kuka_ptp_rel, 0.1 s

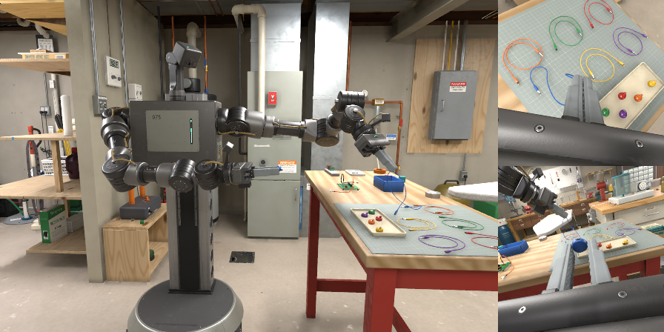R joints 60 -20 -80 66 -3 3 -123, 460 406 986, 8 99 9, 100 -8 -1, 19. L joints -41 78 71 100 -81 -31 -62, 413 765 992, 56 46 -69, 64 -77 0, 0. Torso joints 637. Camera 1358 374 1144, -99 -5 -16, -5 100 0

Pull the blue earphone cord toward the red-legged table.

R: GRIP(0.0)
L: PTP_REL {A1 -1.68, A2 -1.67, A3 1.13, A4 1.03, A5 0.06, A6 0.49, A7 -0.36}
L: GRIP(1.6)
